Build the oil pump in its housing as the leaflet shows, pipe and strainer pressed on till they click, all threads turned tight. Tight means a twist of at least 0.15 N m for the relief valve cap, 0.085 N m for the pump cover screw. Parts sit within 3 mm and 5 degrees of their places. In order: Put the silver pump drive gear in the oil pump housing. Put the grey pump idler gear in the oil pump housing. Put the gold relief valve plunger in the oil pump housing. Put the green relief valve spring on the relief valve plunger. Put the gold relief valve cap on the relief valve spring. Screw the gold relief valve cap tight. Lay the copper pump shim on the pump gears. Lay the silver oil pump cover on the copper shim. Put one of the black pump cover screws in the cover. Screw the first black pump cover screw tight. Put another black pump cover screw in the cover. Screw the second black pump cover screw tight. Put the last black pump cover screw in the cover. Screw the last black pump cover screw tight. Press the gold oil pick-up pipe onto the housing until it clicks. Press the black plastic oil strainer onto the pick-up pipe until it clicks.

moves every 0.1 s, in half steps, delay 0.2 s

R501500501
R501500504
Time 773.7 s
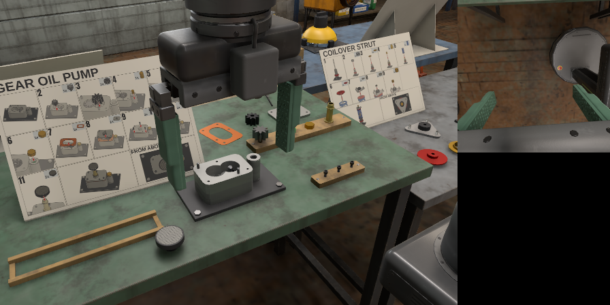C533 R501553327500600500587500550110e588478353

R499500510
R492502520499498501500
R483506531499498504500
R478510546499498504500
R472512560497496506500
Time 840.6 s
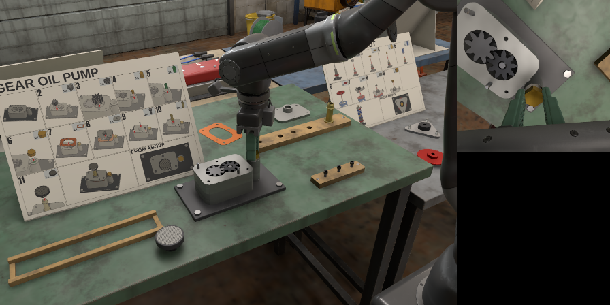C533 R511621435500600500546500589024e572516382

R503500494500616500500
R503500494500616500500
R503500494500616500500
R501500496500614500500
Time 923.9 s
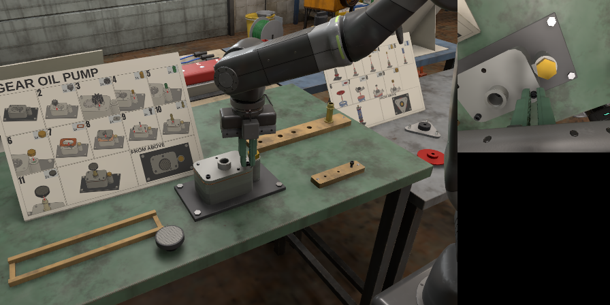C533 R508620425500600500600500502008e573515378

R503498497500620500500
R503498497500620500500
R503498497500618500500
R504498499500618500500
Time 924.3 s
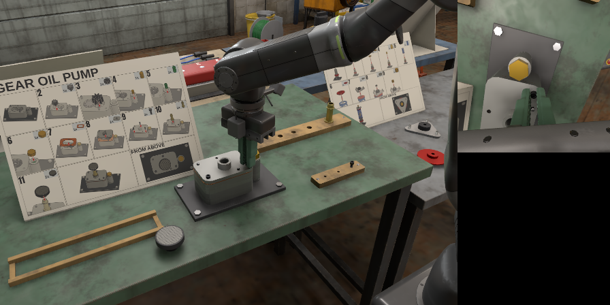C533 R508620425500600500555500416008e573515378

R503498500500612500500
R503498500500572500500
hold
R501498499500504500500
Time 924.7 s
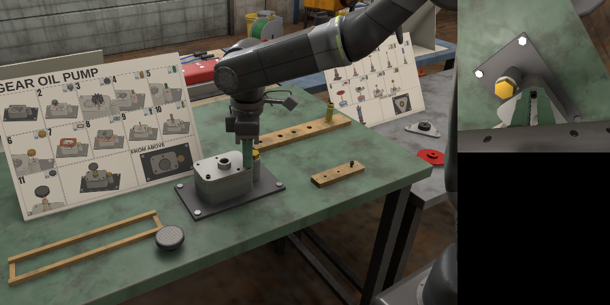C533 R508620425500600500484500401008e573515378

hold
hold
R503498500500500500510
R503498500500500500508
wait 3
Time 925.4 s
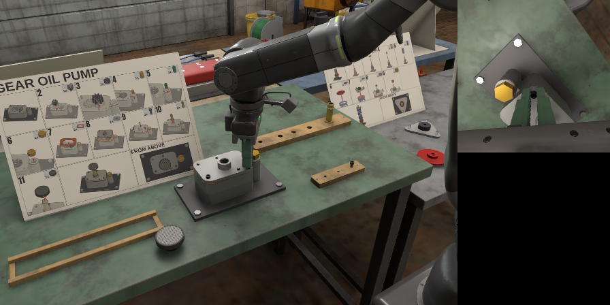C533 R508620425500600500482500402008e573515378

hold
R501500499500492500500
R501500499500450500500
R501500499500406500500
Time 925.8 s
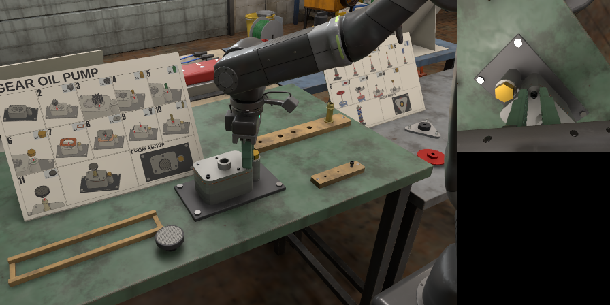C533 R508620425500600500484500401016e573515378

R503498500500384500500
R503498500500380500500
R503498500500380500500
R501498499499380501500
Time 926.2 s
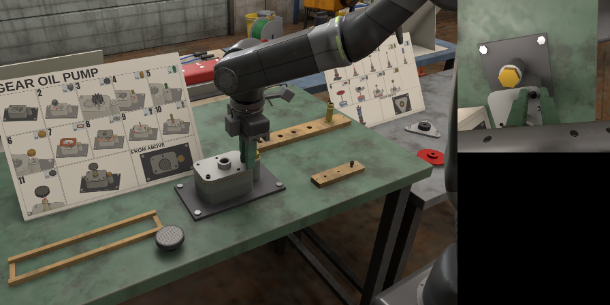C533 R508620425501600500558500419016e573515378

R501498499499380501500
R501498501500380500500
R503500500500380500500
R501500499500380500500
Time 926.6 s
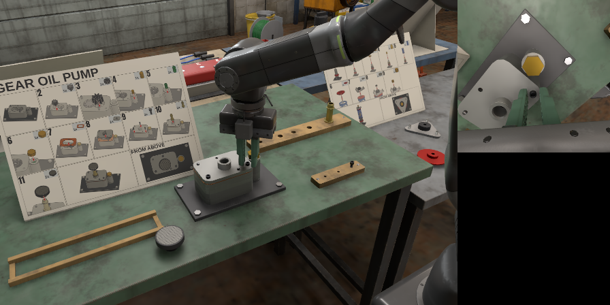C533 R508620425500600500599500484016e573515378

R501498499500380500500
R501498499500380500500
R503498500500380500500
R503498500500380500500
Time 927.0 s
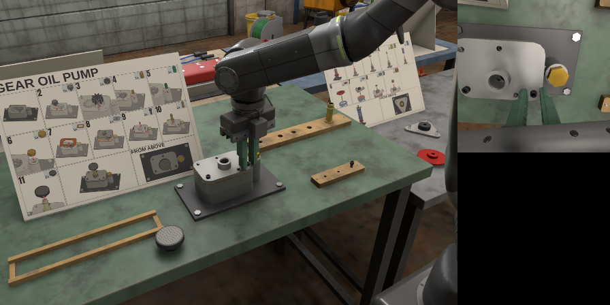C533 R508620425500600500567500574016e573515378

R501498501500380500500
R500500500500380500500
R501500499500382500500
R503498500500382500500
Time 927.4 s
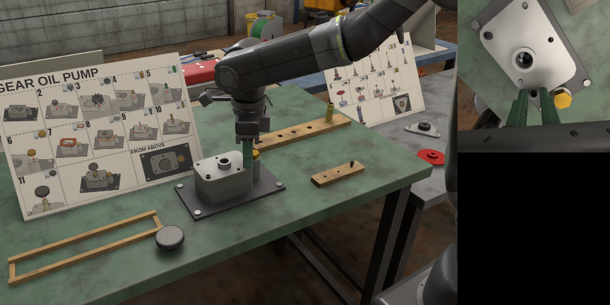C533 R508620425500600500484500599016e573515378

R503498500500380500500
R503500500500380500500
R501500499500380500500
R501498499500380500500
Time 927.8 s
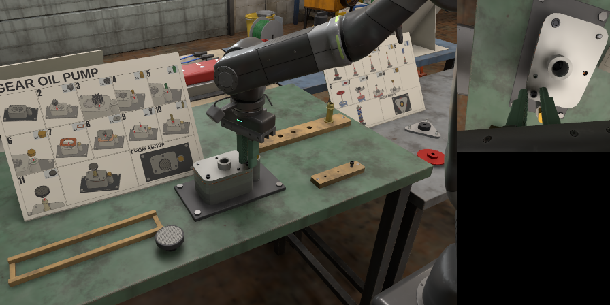C533 R508620425500600500413501550016e573515378

R501498499500380500500
R503498500500380500500
R503500500500380500500
R503500500499388501484
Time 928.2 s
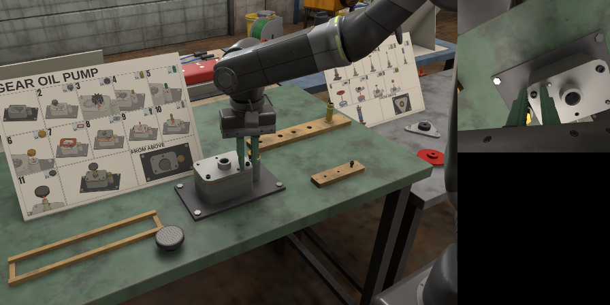C533 R508620425501600500407501464016e573515378

R503498500499430501500
hold
R501498499501496501500
hold
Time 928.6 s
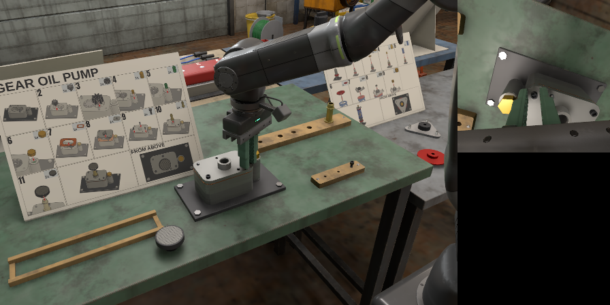C533 R508620425500600499438500421009e573515378

hold
R503498500500508500500
R503500500500550500500
R503500500500594500500
